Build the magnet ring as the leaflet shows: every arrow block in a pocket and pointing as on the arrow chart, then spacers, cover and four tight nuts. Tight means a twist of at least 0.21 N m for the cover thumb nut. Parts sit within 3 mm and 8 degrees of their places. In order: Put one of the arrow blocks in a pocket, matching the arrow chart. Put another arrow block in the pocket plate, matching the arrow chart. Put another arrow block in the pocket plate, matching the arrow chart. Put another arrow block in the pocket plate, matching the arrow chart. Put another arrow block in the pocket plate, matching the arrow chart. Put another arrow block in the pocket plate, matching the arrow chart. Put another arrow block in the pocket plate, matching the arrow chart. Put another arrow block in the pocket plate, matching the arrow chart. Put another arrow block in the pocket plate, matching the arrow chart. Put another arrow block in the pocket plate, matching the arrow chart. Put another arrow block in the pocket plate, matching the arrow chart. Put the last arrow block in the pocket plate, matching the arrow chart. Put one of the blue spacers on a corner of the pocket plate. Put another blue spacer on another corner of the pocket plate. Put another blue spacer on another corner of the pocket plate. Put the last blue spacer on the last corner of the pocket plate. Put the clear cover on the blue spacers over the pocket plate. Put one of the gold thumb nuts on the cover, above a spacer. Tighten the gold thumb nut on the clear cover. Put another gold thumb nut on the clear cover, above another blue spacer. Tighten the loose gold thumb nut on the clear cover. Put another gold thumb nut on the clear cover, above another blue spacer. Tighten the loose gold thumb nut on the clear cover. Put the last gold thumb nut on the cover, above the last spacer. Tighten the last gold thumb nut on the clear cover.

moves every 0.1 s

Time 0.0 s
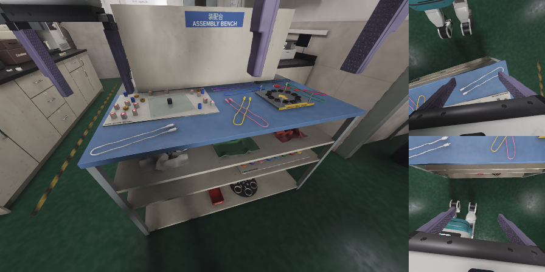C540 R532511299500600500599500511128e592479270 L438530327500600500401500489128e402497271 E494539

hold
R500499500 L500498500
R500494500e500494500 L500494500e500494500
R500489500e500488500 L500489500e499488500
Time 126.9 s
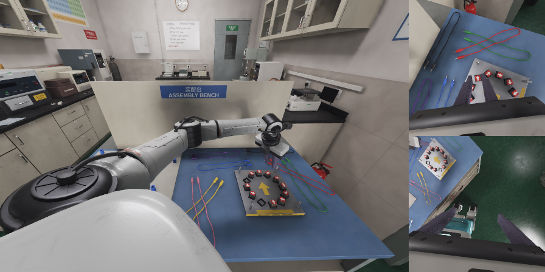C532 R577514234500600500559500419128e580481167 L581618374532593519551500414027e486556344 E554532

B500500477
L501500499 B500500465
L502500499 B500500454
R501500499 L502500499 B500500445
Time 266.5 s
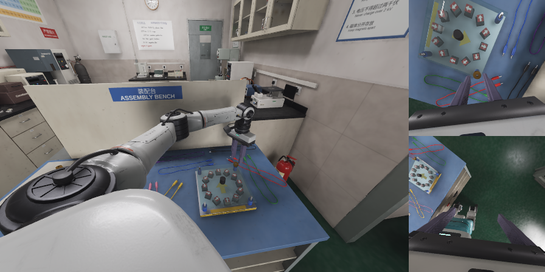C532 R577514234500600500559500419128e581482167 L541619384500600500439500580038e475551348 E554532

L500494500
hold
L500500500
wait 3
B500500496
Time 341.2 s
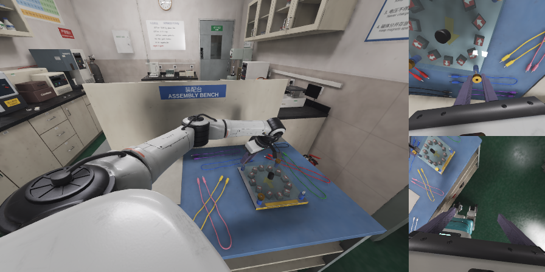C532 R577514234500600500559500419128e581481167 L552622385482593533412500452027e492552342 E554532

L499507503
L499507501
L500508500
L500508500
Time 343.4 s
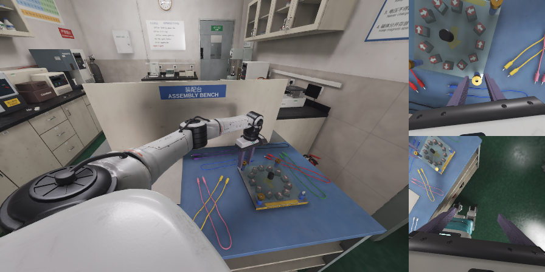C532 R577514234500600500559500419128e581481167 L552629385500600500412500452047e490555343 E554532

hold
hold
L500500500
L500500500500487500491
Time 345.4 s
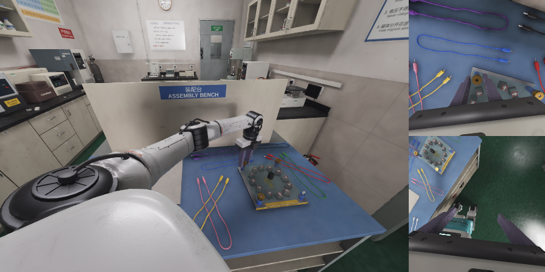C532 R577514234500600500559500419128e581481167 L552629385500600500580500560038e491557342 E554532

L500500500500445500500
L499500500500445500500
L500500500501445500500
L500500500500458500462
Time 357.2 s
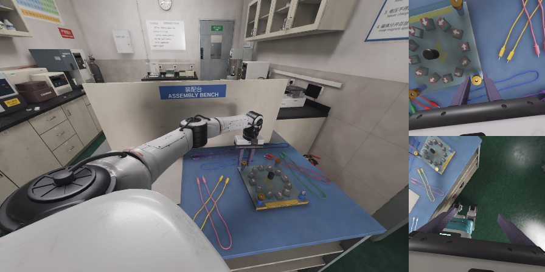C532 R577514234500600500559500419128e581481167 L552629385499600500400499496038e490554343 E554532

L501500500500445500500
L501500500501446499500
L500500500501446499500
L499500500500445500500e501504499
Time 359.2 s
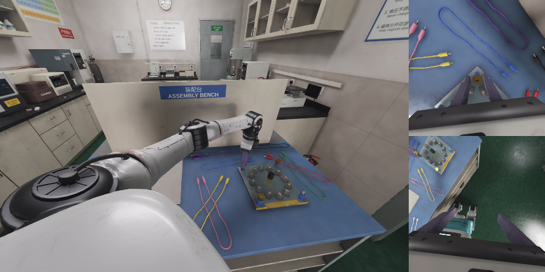C532 R577514234500600500559500419128e581481167 L552629385500600500538500592038e491557342 E554532

L500500500501449500463
L500500500500469500500
hold
L500500499500499500500
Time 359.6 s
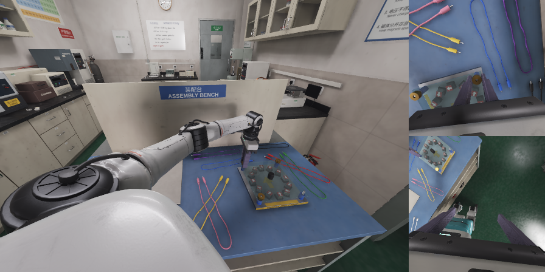C532 R577514234500600500559500419128e581481167 L552629385500600501501499600027e491558342 E554532

L500500499
hold
L500500499500504500500
L500500499499523500500
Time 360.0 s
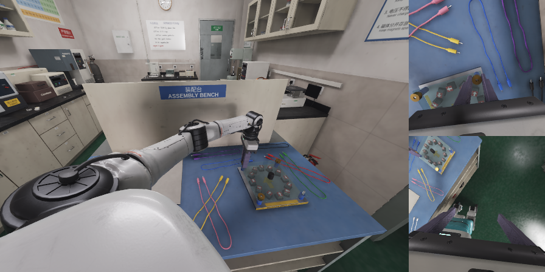C532 R577514234500600500559500419128e581481167 L552629385500600501507499600027e490558342 E554532

L500500499499544500500
L500500499500553500500
L500500499500555501500
L500500499499555501500
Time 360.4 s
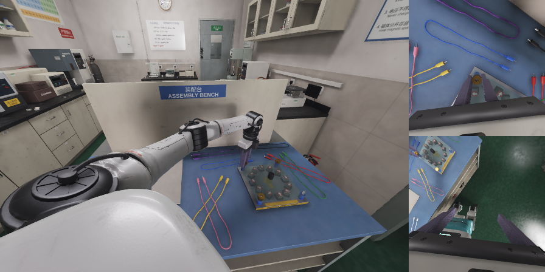C532 R577514234500600500559500419128e581481167 L552629385499600501577500564027e490557342 E554532

L500500499499555500500
L500500499499555500500
L500500499500554501500
L499500498500554500500
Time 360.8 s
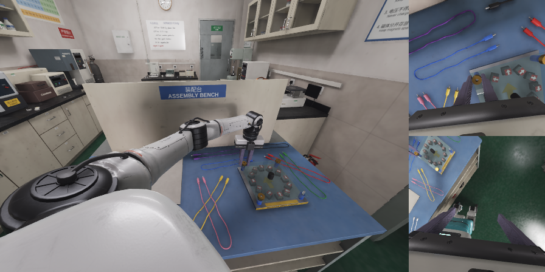C532 R577514234500600500559500419128e581481167 L552629385500600501599500487027e490556342 E554532

L499500498499555501500
L499500498499555501500
L499500499499555501500
L499500499500555501500
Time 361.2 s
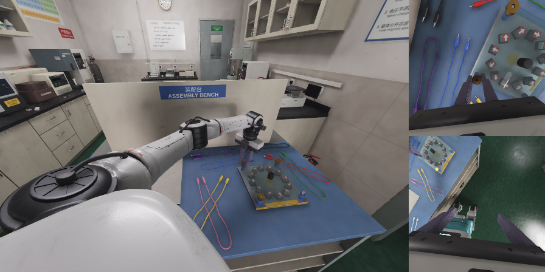C532 R577514234500600500559500419128e581481167 L552629385500600500556500417027e490555342 E554532

L499500499500554500500
L499500499499554501500
L499500499500555501500
L499500499500555501500
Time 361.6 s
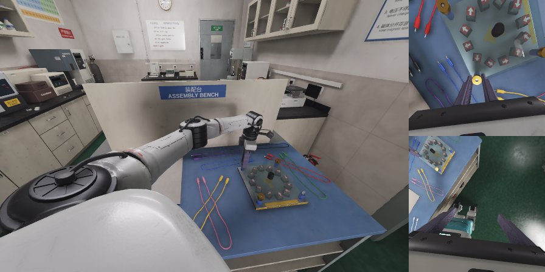C532 R577514234500600500559500419128e581481167 L552629385500600500476500403027e490555343 E554532

L499500499500554501500
L499500499500554501500
L499500499499555501500
L499500499499555501500
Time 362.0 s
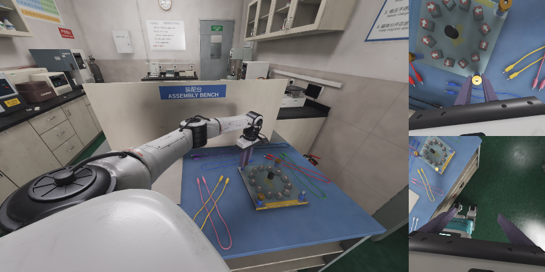C532 R577514234500600500559500419128e581481167 L552629385500600500412500452027e490554343 E554532

L499500499499554501500
L499500499499554501500
L499500499500555501500
L499500499500555501500
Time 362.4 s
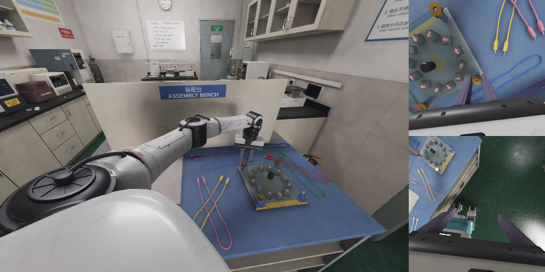C532 R577514234500600500559500419128e581481167 L552629385500600501406500533027e490554343 E554532

L499500499500551501500
L500500499500531501500
L500500499500511501500
hold
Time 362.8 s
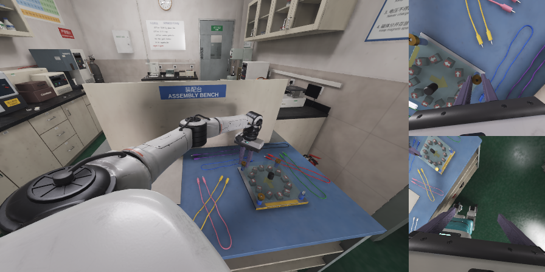C532 R577514234500600500559500419128e581481167 L552629385500600500425500566027e490554343 E554532

hold
L500500499500499501514
L500500499500499501510
hold
hold
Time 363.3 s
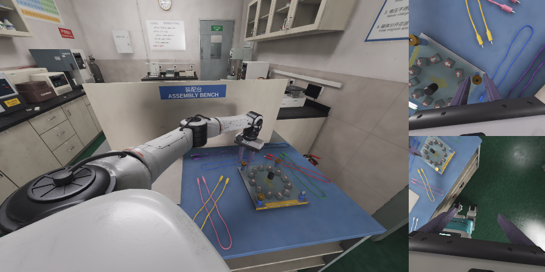C532 R577514234500600500559500419128e581481167 L552629385500600500425499566040e490554343 E554532

L500500500500496500500
L500500501500477500500
L499500500500456500500
L500500500500447500500
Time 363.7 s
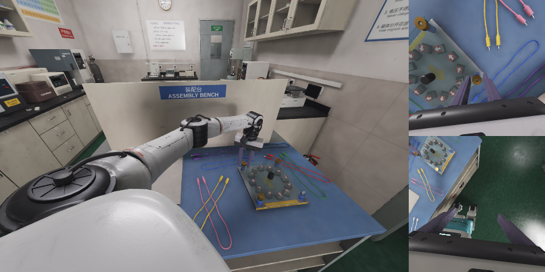C532 R577514234500600500559500419128e581481167 L552629385499600500407499537037e491554343 E554532

L500500500500446500500
L500500500501445500500
L500500500501445500500e498506499
L500500500500446499500
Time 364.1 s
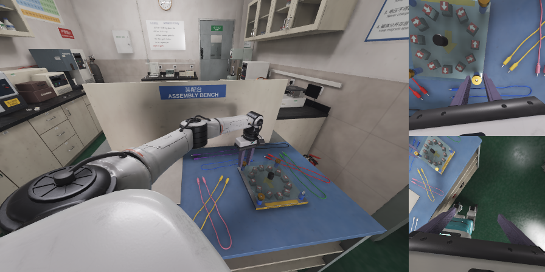C532 R577514234500600500559500419128e581481167 L552629385499600501406499465037e491555343 E554532

L500500500500446499500
L500500500500445500500
L500500500500445500500
L500500500500446500500
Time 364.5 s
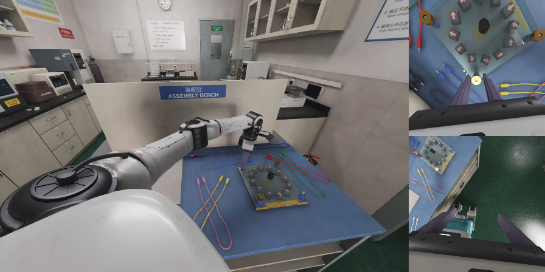C532 R577514234500600500559500419128e581482167 L552630385500600500473500404037e491556342 E554532

L500499500501446500500
L500499500501445500500
L500500501500445500500
L500500500500446500500
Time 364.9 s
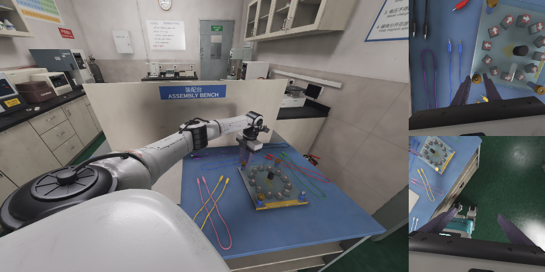C532 R577514234500600500559500419128e581482167 L552629385499600500553500415037e491556342 E554532

L501500500501446500500
L500500500501445500500
L500500500500445499500
L500500500500446500500
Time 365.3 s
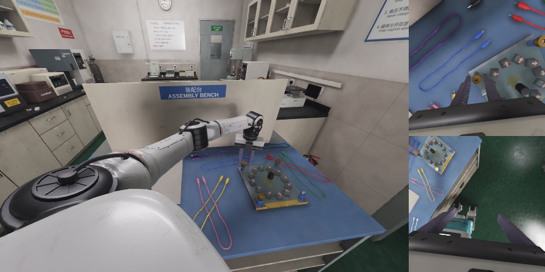C532 R577514234500600500559500419128e581482167 L552629385500600500598500483037e490557342 E554532

L500500500500446500500
L500500500501445500500
L499500500500445500500
L500500500500446500500
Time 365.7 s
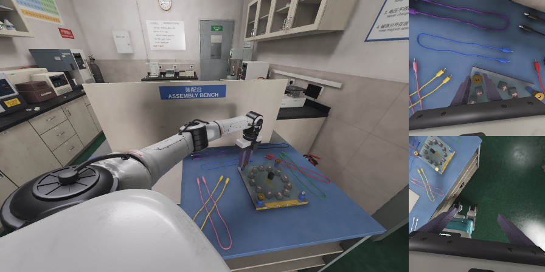C532 R577514234500600500559500419128e581482167 L552629385500600500579500561037e490558342 E554532

L500500500500446500500
L500500500500445500500
L499500500500449500463
L500500500500469500500
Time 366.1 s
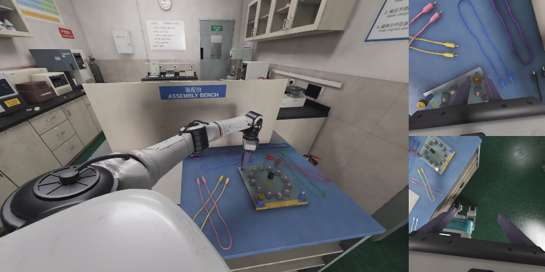C532 R577514234500600500559500419128e581482167 L552629385500600500510500600037e491558342 E554532

L500500500500489500500
hold
L500500499500505500500
L500500499500524500500
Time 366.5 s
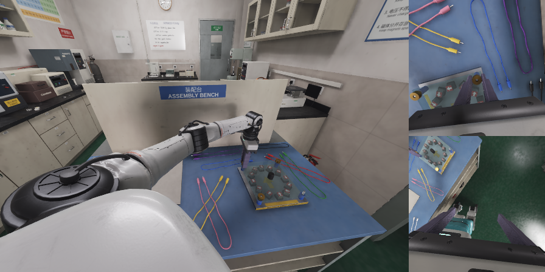C532 R577514234500600500559500419128e581481167 L552629385500600500503500600027e491558342 E554532

L500500499500544500500
L500500499500553500500
L500500499500555501500
L500500498500556501500
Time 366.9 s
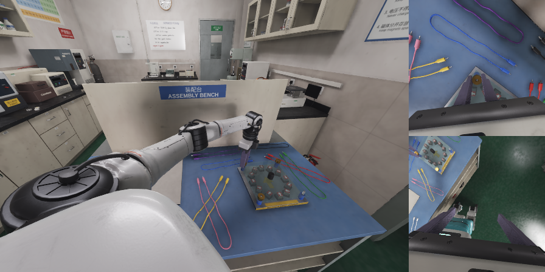C532 R577514234500600500559500419128e581481167 L552629385500600500560500580027e490557342 E554532

L500500498499556500500
L500500498499556500500
L500500498499556501500
L500500498499556501500
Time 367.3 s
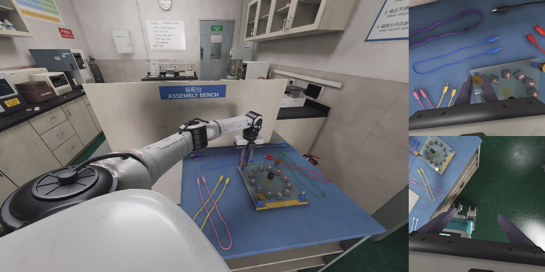C532 R577514234500600500559500419128e581481167 L552629385500600500600500498027e491557342 E554532

L499500498500556501500
L499500498500556501500
L499500498499556501500
L499500498499555501500
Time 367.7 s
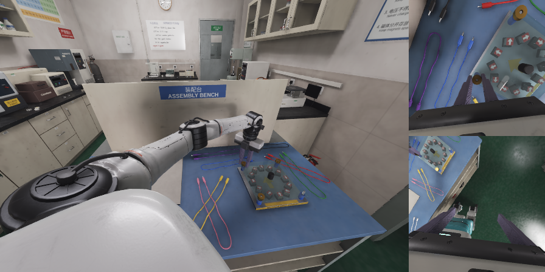C532 R577514234500600500559500419128e581481167 L552629385500600501565500424027e490556342 E554532

L499500498499555501500
L499500498500556501500
L499500499500556501500
L499500499499556501500
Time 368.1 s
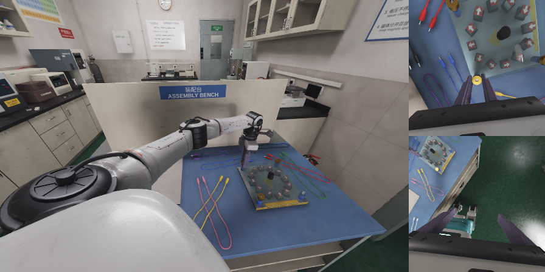C532 R577514234500600500559500419128e581481167 L552630385500600501488501401027e490555342 E554532

L499500499499556501500
L499500499499555501500
L499500499499554500500
L499500499500554500500
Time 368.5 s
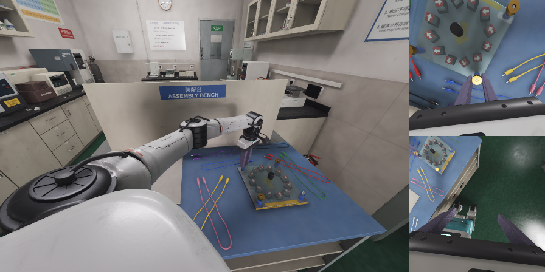C532 R577514234500600500559500419128e581482167 L552630385500600500418500443027e490555343 E554532

L499500500500555501500
L499500500500555501500
L499500500500554501500
L499500500500554501500
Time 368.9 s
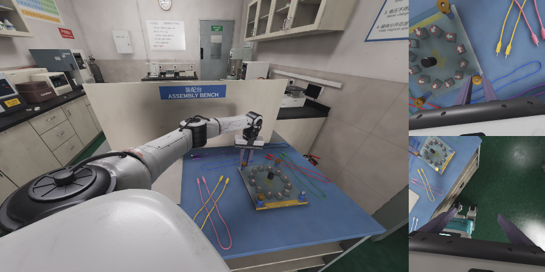C532 R577514234500600500559500419128e581482167 L552630385500600500403500523027e490554343 E554532

L500500500500551501500
L500500500500532501500
hold
hold
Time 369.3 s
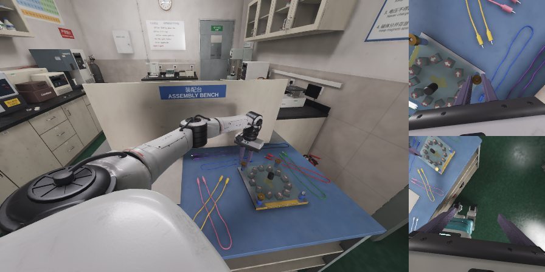C532 R577514234500600500559500419128e581482167 L552630385500600500425500566027e490554343 E554532

hold
L500500500500500500514
L500500500500500500511
hold
hold
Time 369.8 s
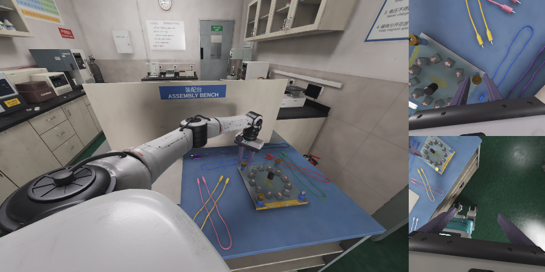C532 R577514234500600500559500419128e581482167 L552630385500600500425500566041e490554343 E554532

L500500500500488500500
L500500500500466500500
L500500500500450500500
L500500500500446500500
